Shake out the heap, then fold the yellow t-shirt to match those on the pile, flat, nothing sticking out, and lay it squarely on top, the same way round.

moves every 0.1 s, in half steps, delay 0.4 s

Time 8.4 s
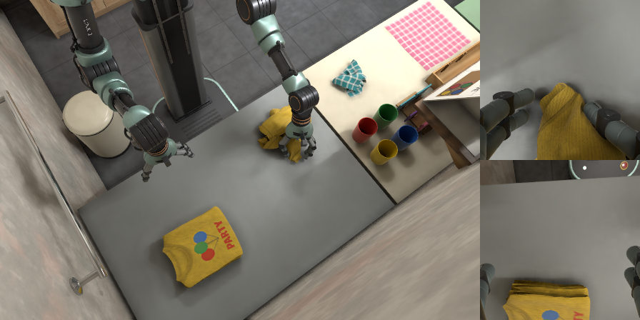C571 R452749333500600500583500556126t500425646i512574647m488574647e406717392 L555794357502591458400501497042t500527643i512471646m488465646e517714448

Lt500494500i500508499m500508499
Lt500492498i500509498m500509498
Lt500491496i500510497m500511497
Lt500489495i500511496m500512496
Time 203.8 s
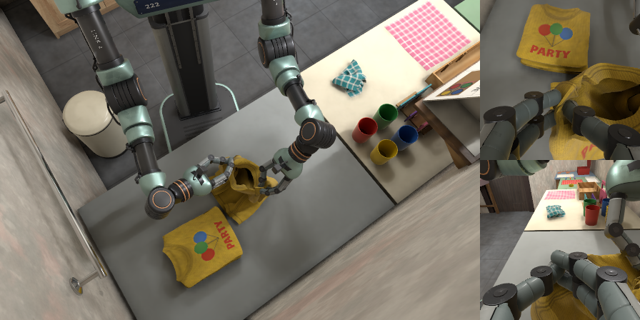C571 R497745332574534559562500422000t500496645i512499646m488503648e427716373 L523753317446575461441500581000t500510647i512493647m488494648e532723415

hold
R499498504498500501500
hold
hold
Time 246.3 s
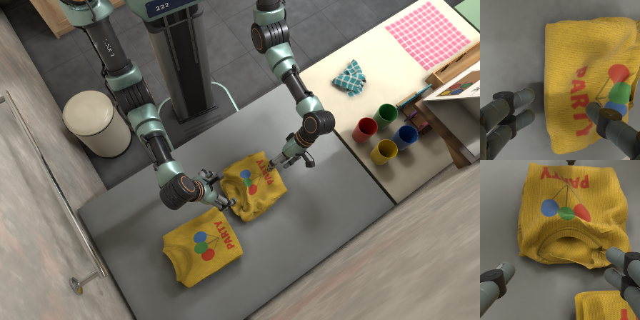C571 R491770320542587526555498417090t500446646i512553646m488553647e430723376 L537784343459588475425452455050t500534645i512467646m488467647e528725430

R511504501 L492518498
R506500501499504502500 L494510499
R502498501500502500500 L497502501
hold
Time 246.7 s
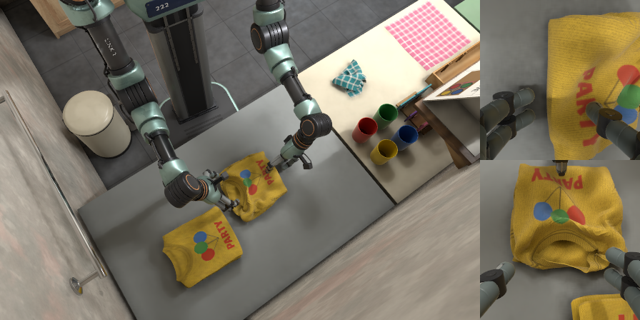C571 R493772319542588523552497415090t500446646i512553646m488553647e432723377 L536788343459588475425452455050t500534645i512467646m488467647e528725430

hold
hold
L497500501m500501500
L496500498t500496500i500503500m500503500
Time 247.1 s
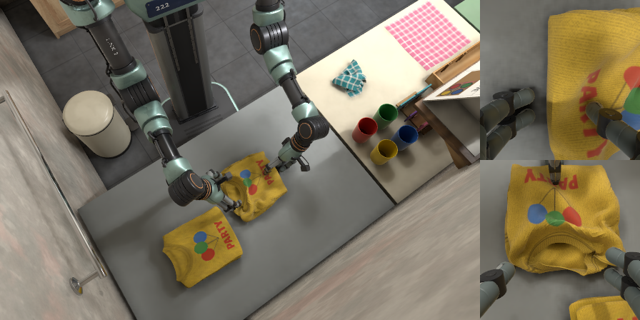C571 R495772319542588521550497413090t500446646i512553646m488553647e434723378 L535791342459588475424452455050t500534645i512467646m488467647e527725429

L495500497499500502500t500497500m500504500
L495500497498500504500t500495500i500505500m500505500
L496500500498500504500t500495500i500505500m500505500
L496500500497500505500t500495500i500505500m500505500
L494502499495500506500t500495500i500505500m500505500
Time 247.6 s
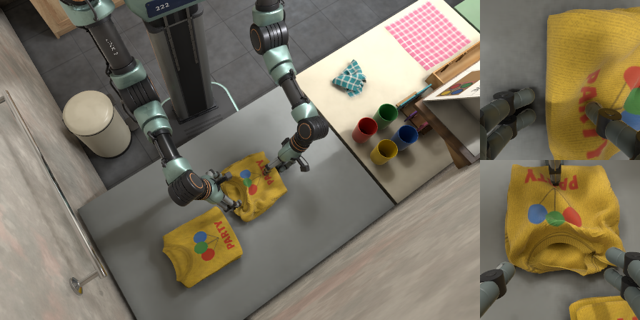C571 R495772319542588521550497413090t500446646i512553646m488553647e434723378 L535791342459588475425452455048t500533645i512468646m488469647e527725429

L495502497495500506500t500495500i500505500m500505500
L495500497494500508500t500495500i500505500m500505500
L495500497496500509500t500495500i500505500m500505500
L496502500496500509500t500495500i500505500m500505500
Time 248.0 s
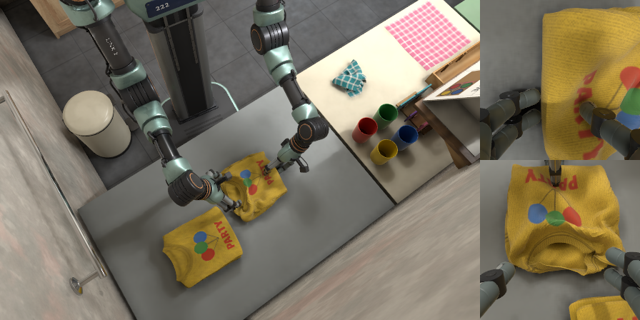C571 R495772319542588521550497413090t500446646i512553646m488553647e434723378 L534792342456586474426449456037t500527645i512473646m488474647e528725428

L496500500493500510500t500495500i500505500m500505500
L496500500493500510500t500495500i500505500m500505500
L494500499492500512500t500495500i500505500m500505500
L494498499492500512500t500495500i500505500m500505500
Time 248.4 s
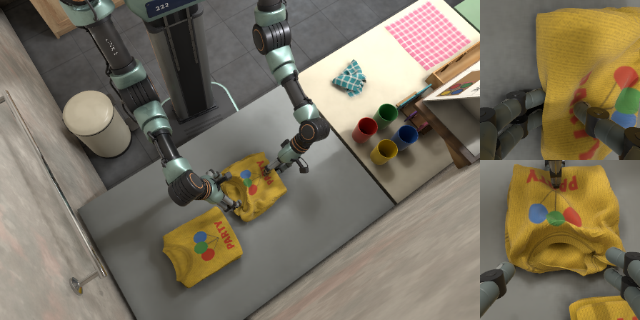C571 R495772319542588521550497413090t500446646i512553646m488553647e434723378 L532792341451582471429443458025t500521645i512479646m488480647e529725429

L497500501494500513500t500495500i500505500m500505500
L500498500496500509500t500495500i500505500m500505500
Lt500495500i500505500m500506500
Lt500495500i500505500m500506500
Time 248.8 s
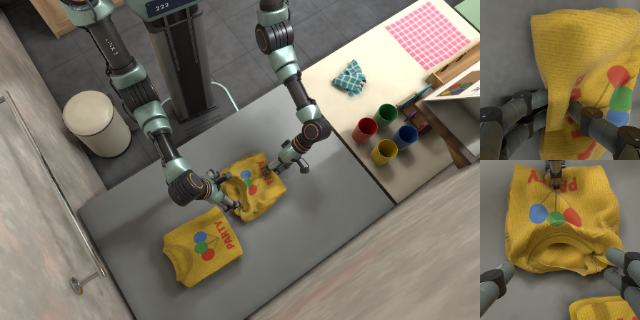C571 R495772319542588521550497413090t500446646i512553646m488553647e434723378 L531792340445576467434436461013t500515645i512485646m488486647e531724429

Lt500495500i500505500m500506500
Lt500494500i500506500m500507500
Lt500493500i500506500m500508499
Lt500498499i500507499
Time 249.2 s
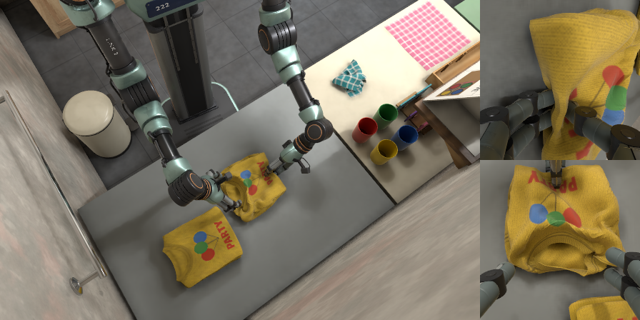C571 R495772319542588521550497413090t500446646i512553646m488553647e434723378 L531792340441573465438431463003t500510646i512490647m488491647e533724429

Lt500494497i500505498m500507497
R501502503t500496500i500504500m500504500 Lt500488495i500509496m500511495
R508514506t500492500i500508500m500508500 Lt500482492i500512494m500514493
R515528510497500501500 Lt500481491i500514494m500516493
R517534511
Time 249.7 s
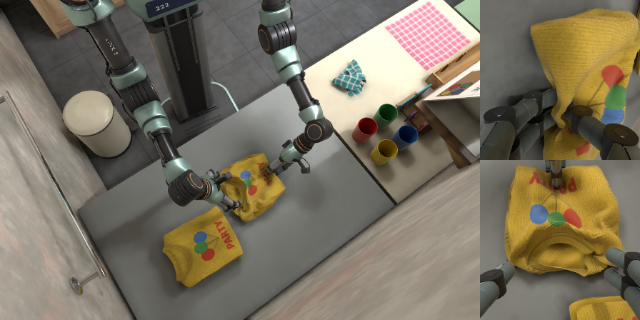C571 R495772319542588521550497413090t500446646i512553646m488553647e434723378 L531792340441573465437431463000t500509648i512492649m488493649e533724429

R517536511496498503500 Li500513494
R513532509
R513528506497500501500
R509524504497500501500
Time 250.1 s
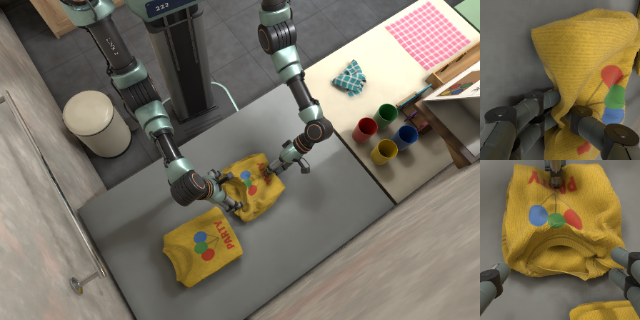C571 R497775320542589521550497414103t500439646i512559647m488559647e435723378 L531792340441573465437431463000t500508647i512494648m488494649e533724429

R506522505
R505520504497500501500
R503520504
R501518503
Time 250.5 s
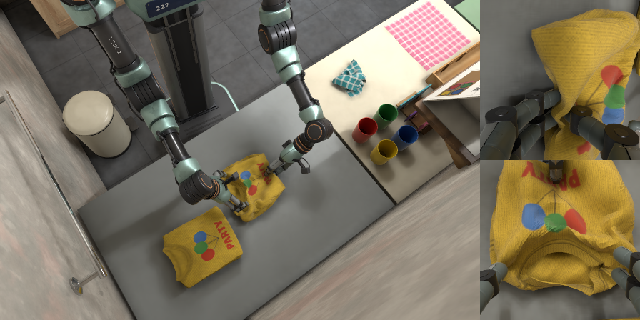C571 R500783321540589520551496414105t500438646i512560647m488560647e437723379 L531792340441573465438431463000t500508647i512494648m488494649e533724429

R501516503
R499514502
R500514504
R499510502
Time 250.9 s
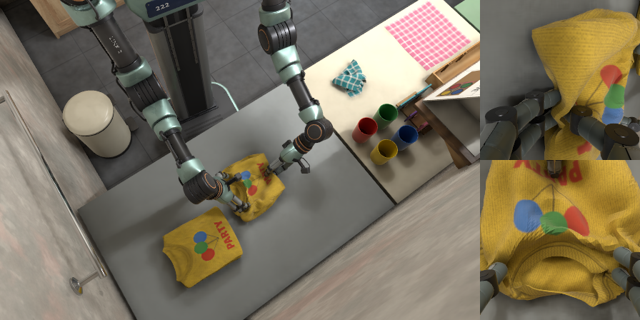C571 R501788322540590519551495414106t500438646i512560647m488560647e438723379 L531792340441573465437431463000t500508647i512494648m488494649e533724429

R499506502t500498500i500503500m500503500
R499502502
Ri500502500m500503500 L501498503
L502498505
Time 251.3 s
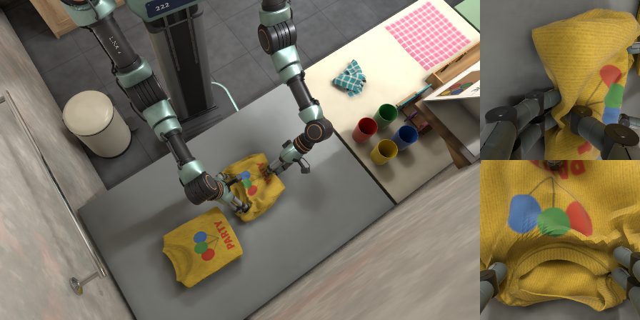C571 R502791322540590518551495414106t500438646i512560647m488560647e439722379 L531792340441573465437431463000t500508647i512494648m488494649e533724429

R499500502t500500499 L504498506
L505498507
R499500502m500499499 L508496506
Rt500499500 L509496509
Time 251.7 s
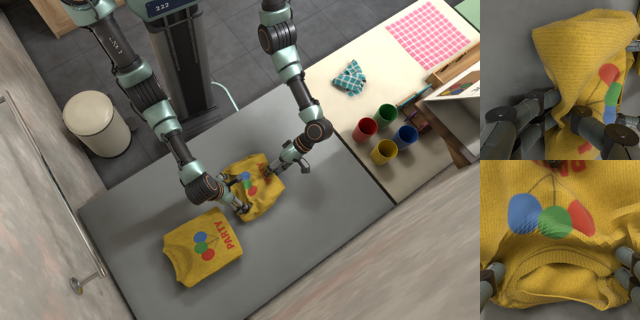C571 R502792322540590518551495414110t500436646i512563647m488564647e439722379 L531792340441573465437431463000t500508647i512494648m488494649e533724429

Rm500499500 L511496510
L513498511
L513498511
Rm500499500 L513498511
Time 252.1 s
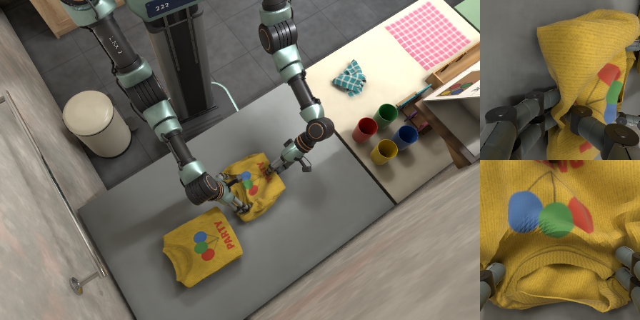C571 R502792322540590519551495414110t500436645i512563647m488564647e439722378 L533792341441573465437431463000t500508647i512494648m488494649e534724429

L514496512
Rm500499500 L514496512
L514496512
L509498509
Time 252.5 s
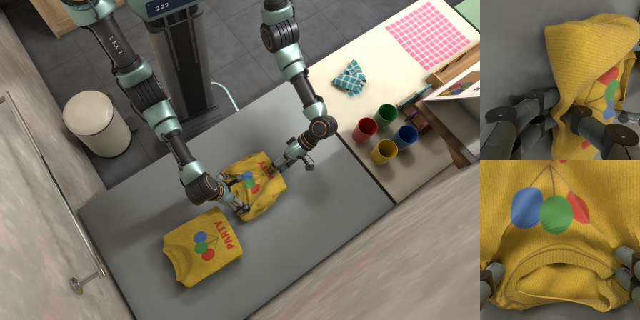C571 R502792322540590519551495414111t500436645i512563647m488564646e439722378 L535792342441573465438431463000t500508647i512494648m488494649e535724431

hold
hold
hold
hold
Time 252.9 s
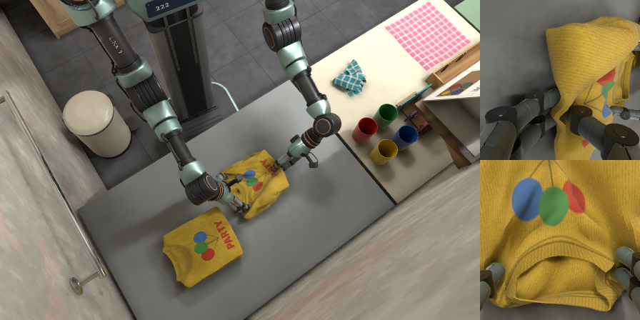C571 R502792322540590519551495414110t500436645i512563647m488563646e439722378 L538792344441573465438431463000t500508647i512494648m488494649e537725432

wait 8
Rt500501500
hold
hold
hold
hold
R496486500t500502501i500498501m500497501
R492474498t500506501i500495501m500494501
R491466496t500510501i500492501m500491501
R492468498t500510501i500493501
R494472499t500496499i500502499m500503499
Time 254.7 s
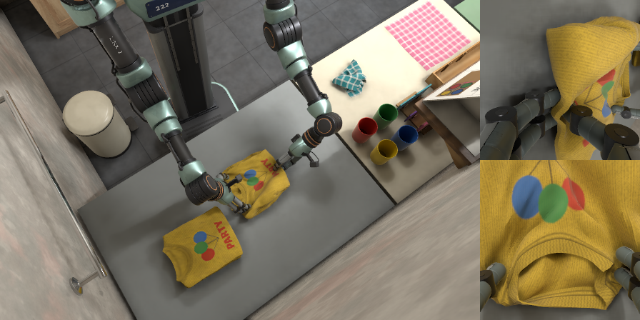C571 R502792322540590519551495414109t500437645i512563647m488563646e439722378 L539792345441573465438431463000t500508647i512494648m488494649e538725432

R496478500500498500500t500496499i500500499m500499499
R496480498495488497500t500505499i500492499m500497499
R497480501487478496500
R496482503483472494500t500505500i500496500m500495500
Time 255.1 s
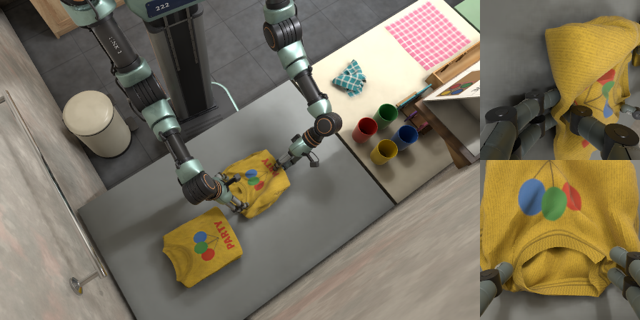C571 R500787322540590518551495414093t500445647i512556648m488555647e438723379 L539792345441573465438431463000t500508647i512494648m488494649e538725432

R498484504483472494500t500501500i500497500m500495501 L501498503
R496486503483472494500 L503498504
R496486503483472494500t500501500m500497500 L505498504
R496488505483470494500t500499500i500499500m500500499 L505496507
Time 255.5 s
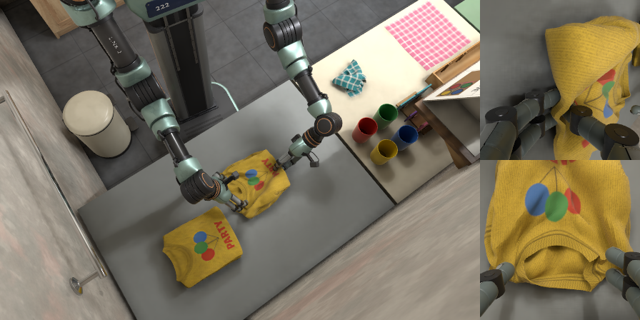C571 R500783321540590518557491419088t500448646i512551647m488553646e437723380 L539792345441573465438431463000t500508647i512494648m488494649e538725432

R496488505483470494500t500503500i500497500m500497500 L507496508
R496490503483472494500t500502500i500499500m500499500 L507498508
R498492504483472494500t500504500i500497500m500497500 L507498508
R498494504485472495500t500501500i500501500m500501500 L509498509
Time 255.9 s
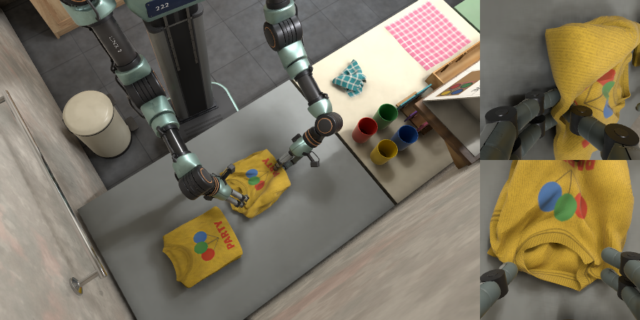C571 R499780321540590515571479433083t500449646i512548647m488549647e437724383 L539792345441573465438431463000t500508647i512494648m488494649e538725432

R498496504485472495500t500503500i500496500m500496500 L511498510
R499496502486470493500t500510500i500495500m500495500 L511498510
R499498502489470490500t500509500 L509498509
R499498502491470491500t500502500i500495500m500495500 L507498508
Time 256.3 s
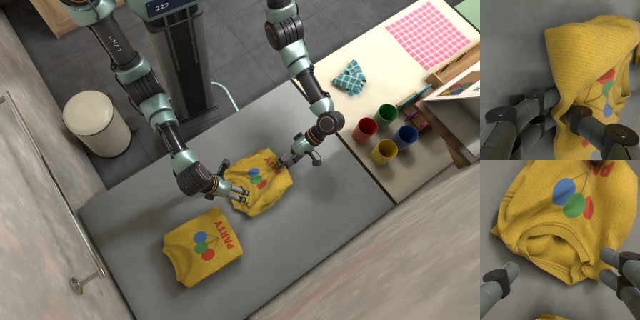C571 R499779322541590512582469453079t500451646i512547647m488547647e436725385 L541792346441573465438431463000t500508647i512494648m488494649e539725433

R499498502491468491500t500499500i500499500m500499500 L508498506
R501498503491468491500t500504499i500496500m500496500 L508496506
R503500504493468492500t500503500i500497500 L507496508
R503500504493468492500t500504500i500496500m500496500 L505498507
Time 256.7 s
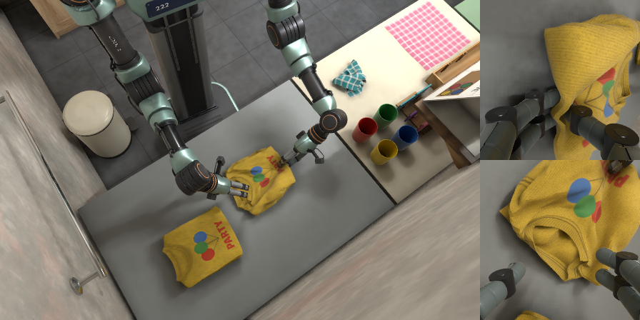C571 R499778322543589512588461474068t500458646i512543647m488543647e435726385 L543792348441573465437431463000t500508647i512494648m488494649e540725434

R504498502491470491500t500501500i500499500m500499500 L504498506
R505498503489470490500t500499500 L505498504
R506500505490468493500t500499500
R506500505490468493500
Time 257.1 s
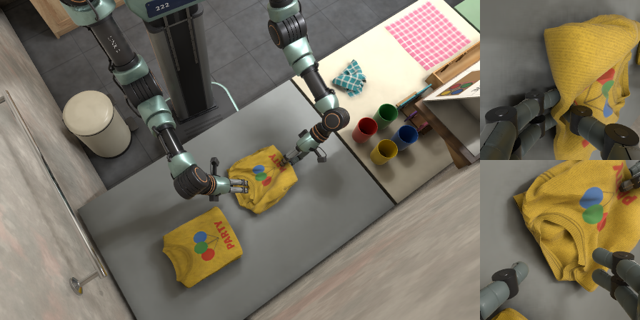C571 R499778322545588517589455497062t500461645i512539647m488539647e435725383 L545792349441573465437431463000t500508647i512494648m488494649e541725435

R506500505491468491500
R506502505491470491500
R505502504493472492500
R505500503495482496500
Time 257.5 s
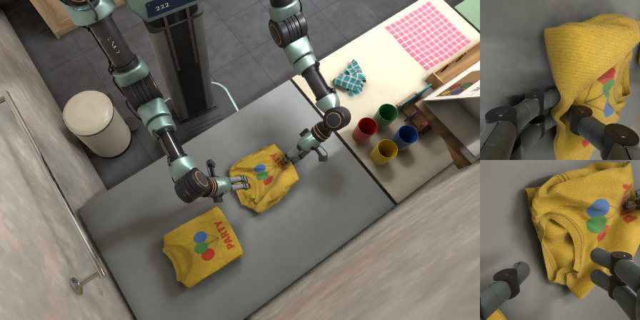C571 R501779323546586521584450520060t500461646i512538647m488538647e435724380 L546792350441573465438431463000t500508647i512494648m488494649e542725436

R501498503
hold
R498498504500500500500
hold
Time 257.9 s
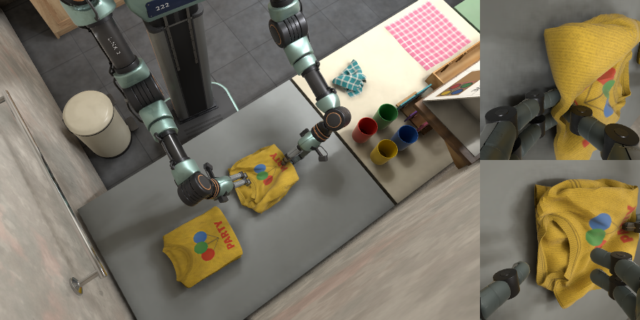C571 R502779324546585526575447541060t500461646i512538647m488538647e437723378 L546792350441573465438431463000t500508647i512494648m488494649e542725436

hold
hold
hold
hold
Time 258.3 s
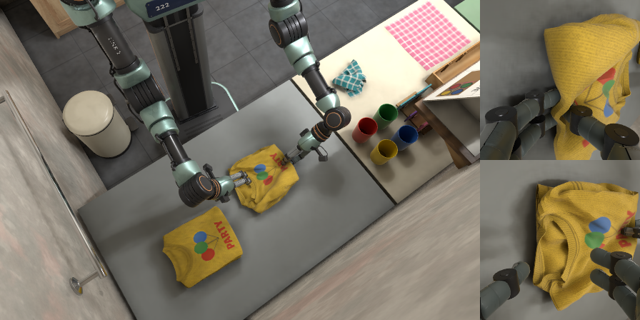C571 R503779324545585527573447543060t500461646i512538647m488538647e437722377 L546792350441573465438431463000t500508647i512494648m488494649e542725436

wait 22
R505510504497500501500
R512520508496500503500
R514526512497500505500
R513522511496500507500
R509520509495500506500
R509518509496500505500
R504516506
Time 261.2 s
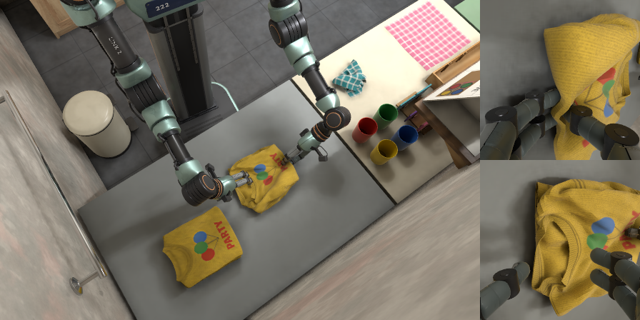C571 R504782325544586526574449544060t500461646i512538647m488538647e438722378 L546792350441573465437431463000t500508647i512494648m488494649e542725436

R503514504
R503512504
R503510504
R501508503
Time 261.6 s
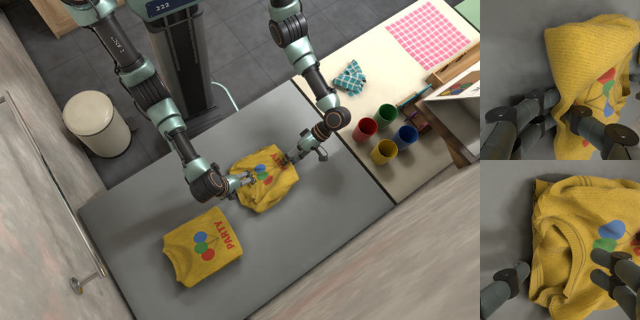C571 R506787326541588524576453545060t500461646i512538647m488538647e441721379 L546792350441573465438431463000t500508647i512494648m488494649e542725436

R499506502
R499502502
Rt500499500
R499500502
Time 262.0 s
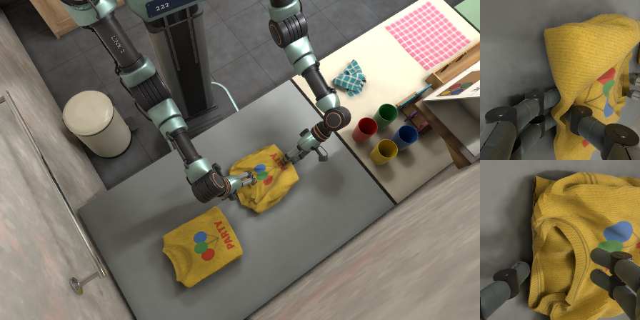C571 R507790327541588524576453545060t500461646i512538647m488538647e442721379 L546792350441573465438431463000t500508647i512494648m488494649e542725436

hold
hold
Rt500498500
hold
hold
Rt500497500
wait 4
Rt500497501
hold
hold
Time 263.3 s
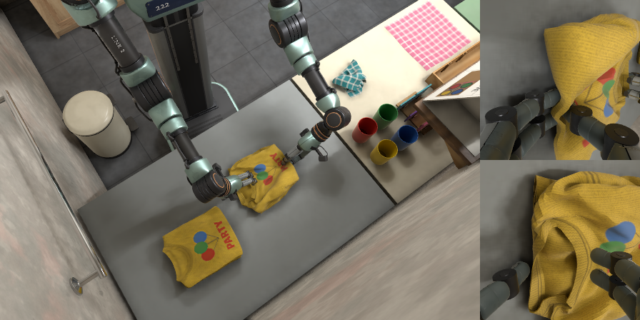C571 R507790327540588524576453545060t500461645i512538647m488538647e442721379 L546792350441573465438431463000t500508647i512494648m488494649e542725436

hold
hold
hold
hold
hold
Rt500496500
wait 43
Rt500496501
hold
hold
hold
Rt500496500
hold
hold
hold
hold
hold
R499504502t500498500
R501506503t500503500i500497500m500497500
R505506504t500508499i500493499m500494499
R505506507t500509499i500493499m500493499
R505506507t500512498i500490499m500490499
R504502506i500492499m500491499
R504500506t500509499i500490499m500490499
R504500506501500498500
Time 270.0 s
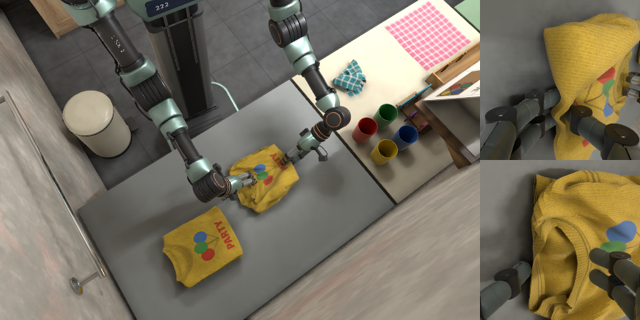C571 R508791327540589523576453545055t500464645i512535647m488536646e442721378 L546792350441573465437431463000t500508647i512494648m488494649e542725436

R505500504t500499502i500500501m500500501
R503500504502500496500t500498501i500501501m500501501
R503500504502500496500t500503500i500497500m500498500
R502502505502500496500t500503501i500497501m500497501
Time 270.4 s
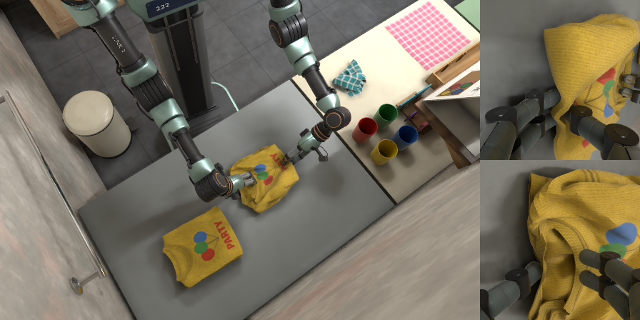C571 R509792328541588524576453545033t500476643i512525645m488525645e443720379 L546792350441573465438431463000t500508647i512494648m488494649e542725436

R504500506502500496500i500496501
R502500505503500495500t500502501i500497501m500497501
R502502505t500503500i500496500m500496500
R503504504502500496500m500498499
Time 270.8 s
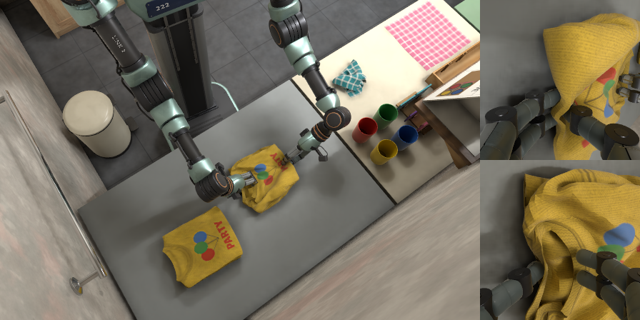C571 R510793328542587525575451545029t500477644i512523646m488523646e443720378 L546792350441573465438431463000t500508647i512494648m488494649e542725436

R505502504503500495500t500507498i500494498m500494498
R505502504503500495500t500511496i500491497m500491497
R504502506503500495500t500511496i500491497m500491498
R504502506i500493498m500493498
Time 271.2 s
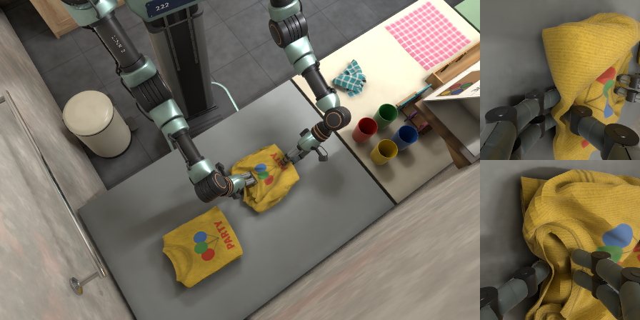C571 R511793329544586526573448544021t500481645i512519647m488520647e443720378 L546792350441573465437431463000t500508647i512494648m488494649e542725436

R503502504502500496500t500505499i500495499m500495499
R503500504503500495500i500495499m500496499
hold
Rt500504499i500495498m500496499
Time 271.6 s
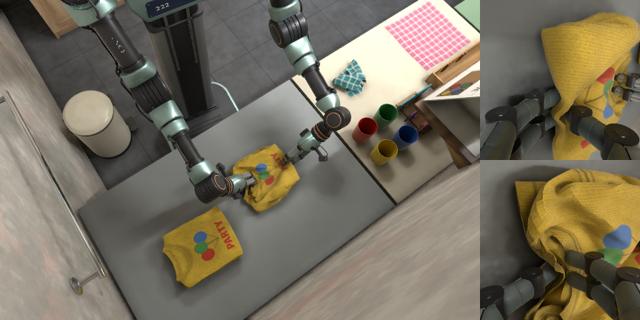C571 R512794330547584528572445543003t500491642i512511644m488512644e443720377 L546792350441573465438431463000t500508647i512494648m488494649e542725436

Ri500494498
Rt500505498m500496499
hold
hold
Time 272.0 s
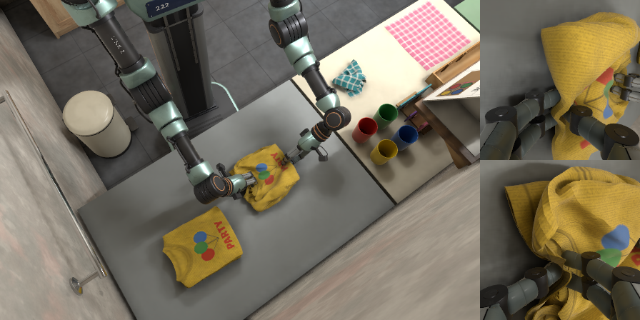C571 R513794330550582529570443542000t500494642i512509645m488509644e443720376 L546792350441573465438431463000t500508647i512494648m488494649e542725436

Rm500496499
Ri500494498
Rt500505498
Ri500493498 L499496502
R497492501t500506498 L497490501
R496484500 L497486501
R494480499m500496499 L496482500
R494478499i500493497 L496482500
R494480499t500506497m500495498 L496482500
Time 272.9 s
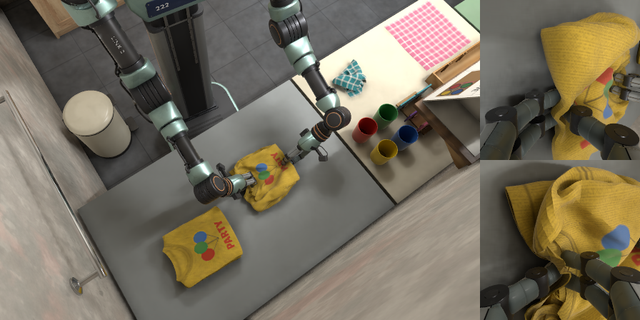C571 R513794330550582529570443542000t500494642i512508645m488507644e442720376 L546792350441573465438431463000t500508647i512494648m488494649e542725436

R496480500 L496484500
R496478498t500507497 L496482500
R496478498 L497482501
R494480499 L497482501
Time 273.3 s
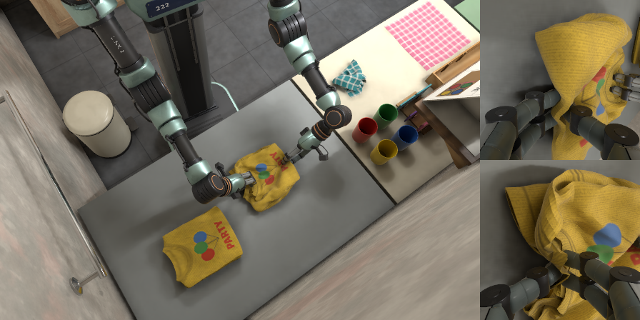C571 R512790330550582529570443542000t500494643i512508645m488507644e442721378 L546789349441573465437431463000t500508647i512494648m488494649e542725437

R494480499i500492497 L498482499
R494480499 L496482498
R495480497 L496482498
R494480499 L496482500
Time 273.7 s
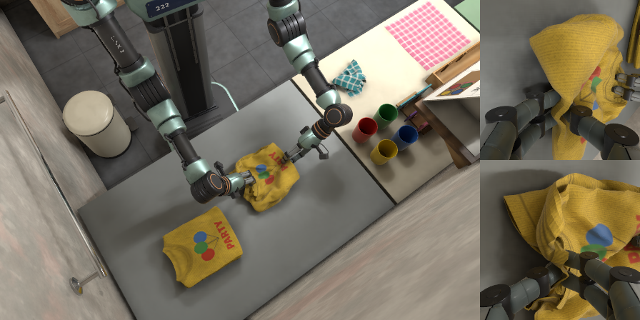C571 R511787329550582529570443542000t500495643i512508645m488507644e441721379 L545785349441573465437431463000t500508647i512494648m488494649e541726437

R496480500 L496484500
L497488501
R497494501 L497494501
hold
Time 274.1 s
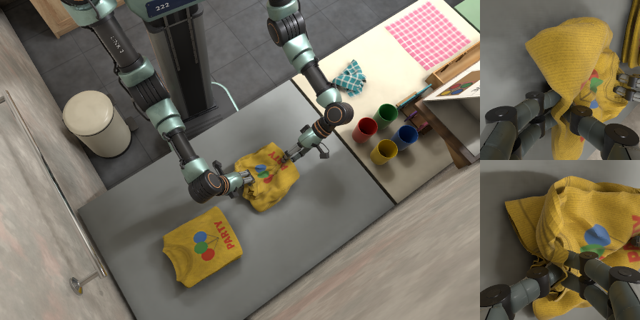C571 R510783329550582529570443542000t500494643i512508646m488507644e441722379 L545782349441573465437431463000t500508647i512494648m488494649e541726438

hold
L499498502
hold
R497498501
hold
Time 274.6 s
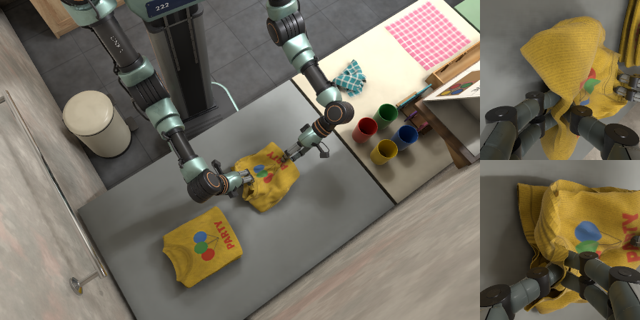C571 R510781328550582529570443542000t500494643i512508646m488507644e440722379 L544781349441573465437431463000t500508647i512494648m488494649e541726438

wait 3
R498498499 L498498499
R494498495 L494498495 B498502501
R489498490 L488498488 B497504503
R485496486500502500500 L486496482 B495506505
R482496482 L485496477498502499500 B494507506
R479498476500504500500 L480498472500504500500 B492509506
R475498469 L476498468500504500500 B491511507
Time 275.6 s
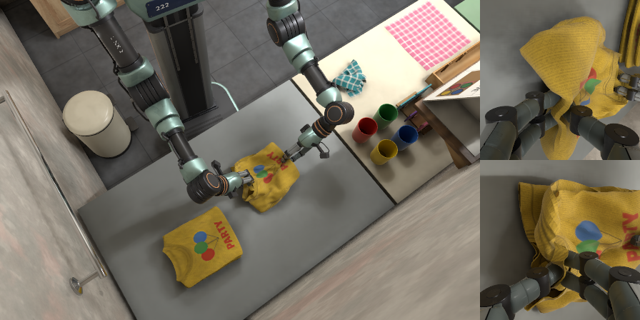C571 R510781328550582529570443542000t500494643i512508646m488507644e440722379 L544781348441573465438431463000t500508647i512494648m488494649e540726438

R472496468500504500500 L476498463 B490512508
R470496467 L475498462500502500500 B489512509
R471498469500504500500 L474496464500504500500 B489512509
R471498464 L472496463 B489512509
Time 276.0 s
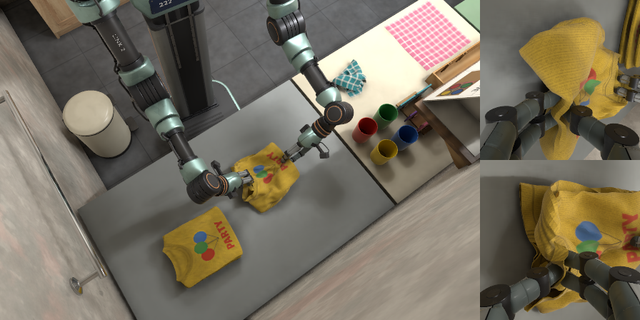C571 R509781328549582529570443542000t500494643i512508646m488507644e440721379 L544781348441573465438431463000t500508647i512494648m488494649e540724438

R471498469500504500500 L476496464498504499500 B490511509
R475496470 L478498465 B491510508
R478498474500504500500 L480498470500502500500 B492510507
R481498478 L482498476500502500500 B493508506
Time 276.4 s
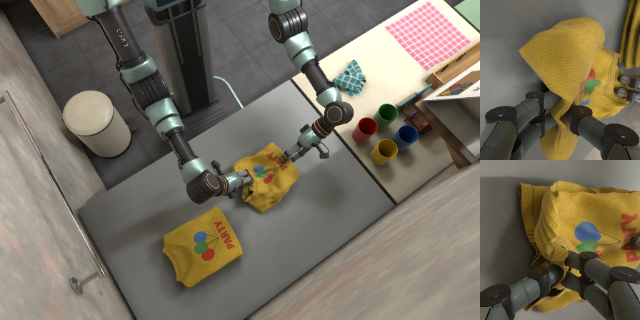C571 R509781328549582529570443542000t500494643i512508646m488507644e441720379 L544781348441573465438431462000t500508647i512494648m488494649e542721438

R485498482 L486498480 B495506505
R490498490 L491498488 B496504503
R491498495
R496498500
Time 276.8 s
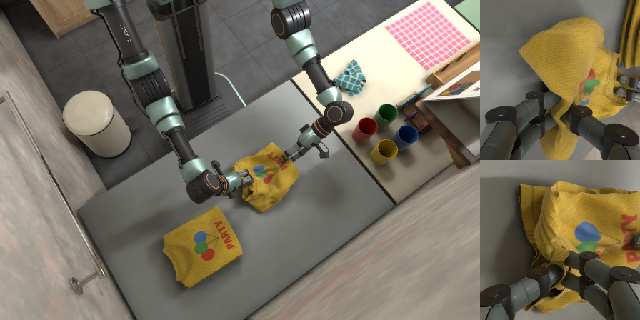C571 R509781328549582529570442542000t500494643i512508646m488507644e443718380 L544781348441573465438431463000t500508647i512494648m488494649e543717438

hold
hold
hold
L498496503500502500500
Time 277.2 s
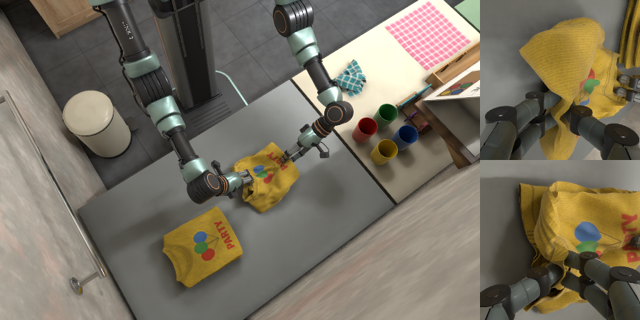C571 R509781328549582530570443542000t500494643i512508646m488507644e443716380 L544781348441573464438431463000t500508647i512494648m488494649e544715438

hold
hold
L499498502
hold
